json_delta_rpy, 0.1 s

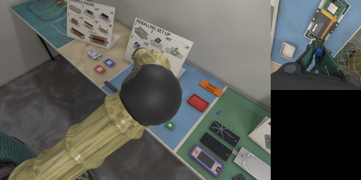R 741 -323 98, 0 0 -100, -100 6 0, 8. Base. Camera 218 -550 856, 52 26 -81, 44 -90 -1

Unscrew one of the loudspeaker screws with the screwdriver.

{"arm": {"position": {"x": -1.0, "y": -0.6, "z": 0.0}, "rotation": {"roll": -0.1, "pitch": -0.2, "yaw": 4.4}, "grip": 0.05}}
